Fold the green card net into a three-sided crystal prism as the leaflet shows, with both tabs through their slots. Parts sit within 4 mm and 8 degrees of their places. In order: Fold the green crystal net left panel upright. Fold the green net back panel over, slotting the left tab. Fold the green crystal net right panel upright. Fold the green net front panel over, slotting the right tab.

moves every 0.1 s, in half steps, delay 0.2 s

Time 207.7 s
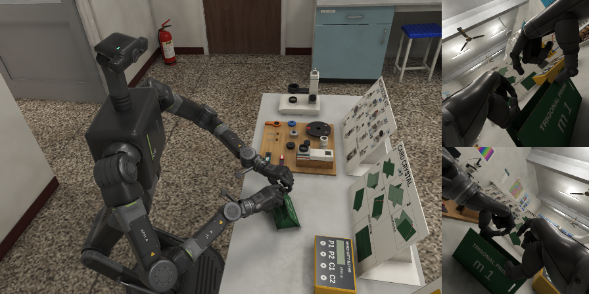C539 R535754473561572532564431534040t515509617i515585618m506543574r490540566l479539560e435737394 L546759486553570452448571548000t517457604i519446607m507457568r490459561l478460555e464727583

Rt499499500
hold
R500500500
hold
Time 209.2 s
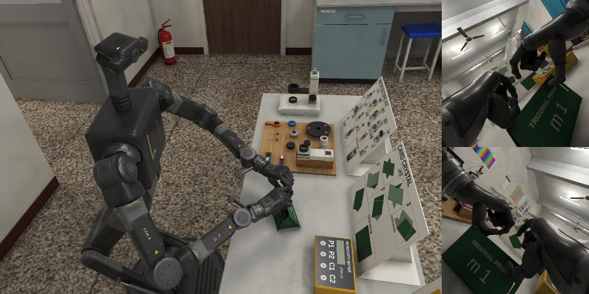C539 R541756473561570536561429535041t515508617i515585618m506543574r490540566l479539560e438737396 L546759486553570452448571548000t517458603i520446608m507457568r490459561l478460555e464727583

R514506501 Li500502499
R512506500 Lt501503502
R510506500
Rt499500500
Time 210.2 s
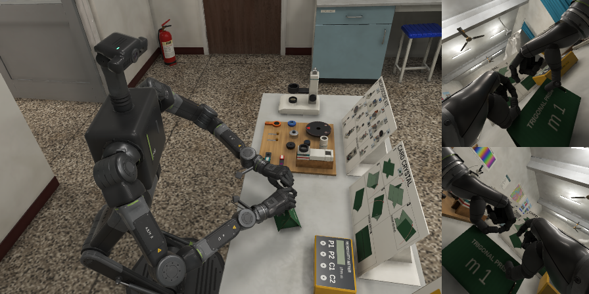C539 R544758473561571535561429535040t515509616i515585618m506543574r490540566l479539560e440737397 L546759486553570452448571548000t517457603i520446608m507457568r490459561l478460555e463727583

R460476486 L485454505t499520503i498481501m500500505r500499503l501501504
R445464479 L469438512498500498500t499520502i497479501m500500505r500499503l501501504
R435458469e460474443 L445440520i497487499r500500502
R430454464e455468436 L424448524t500506499
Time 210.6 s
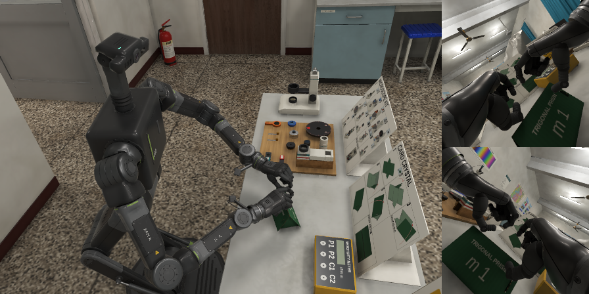C539 R538754470561571535561429535041t515509617i515585618m506543574r490540566l479539560e435736392 L543752487553570452448571547018t516476607i518429609m507457573r490458564l479461558e466721588

R431452458e451464436 L411460527r500501501
R435454457e448464441 L407472529
R443458458e453462448 L413482528i500501500r500501501
R456468467e461468460 L429488521
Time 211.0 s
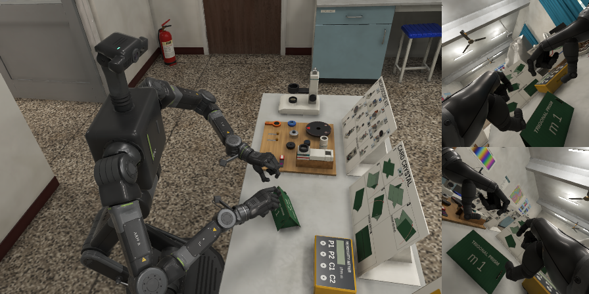C539 R524745462561571535561429535041t515509617i515585618m506543574r490540566l479539560e426729380 L527744493553570452449572547026t517481606i516424607m507457574r490459565l479461559e460715599

R472478478e475478473 L453494513t500499500
R488490489e488490488 L478498506
Re497496495
hold
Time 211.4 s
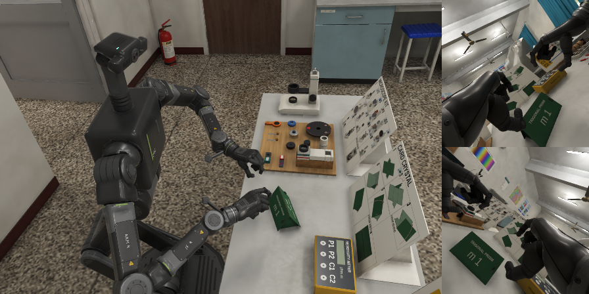C539 R518741457561571535561429535041t515509617i515585618m506543574r490540566l479539560e420725374 L516742495553570452449572547025t517481606i516425607m507457574r490460566l479461559e455714604

hold
hold
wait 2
L502502500
R500498500
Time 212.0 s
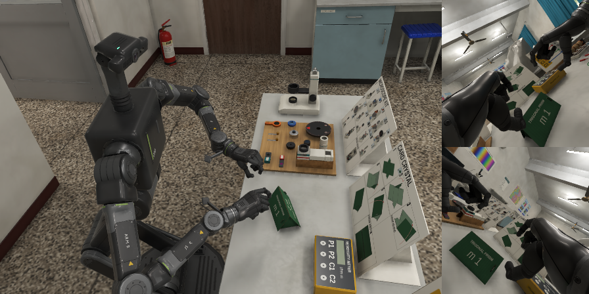C539 R518741457561571535561429535041t515509617i515585618m506543574r490540566l479539560e421724374 L517742495553570452449572547025t517481606i516425607m507457574r490460566l479461559e455714604

hold
hold
hold
hold
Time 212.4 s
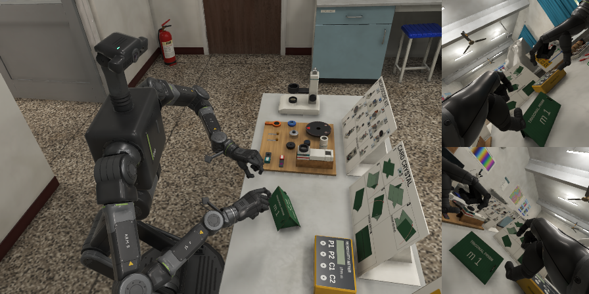C539 R518741457561571535561429535041t515509617i515585618m506543574r490540566l479539560e420724374 L517743495553570452449572547025t517481606i516425607m507457574r490460566l479461559e455714604

hold
hold
hold
hold
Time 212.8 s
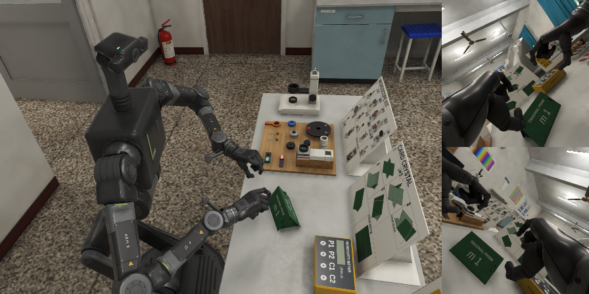C539 R518741457561571535561429535041t515509617i515585618m506543574r490540566l479539560e420724374 L517743495553570452449572547025t517481606i516425607m507457574r490460566l479461559e455714604

hold
hold
hold
hold
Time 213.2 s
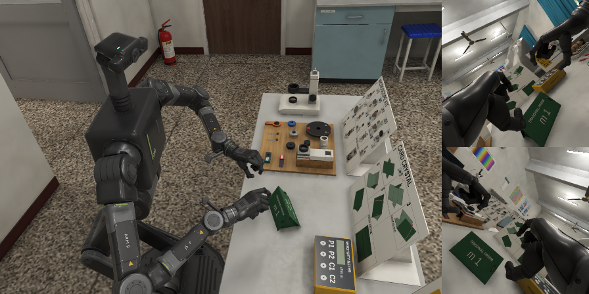C539 R518741457561571535561429535041t515509617i515585618m506543574r490540566l479539560e420724374 L517743495553570452449572547025t517481606i516425607m507457574r490460566l479461559e455714604

done
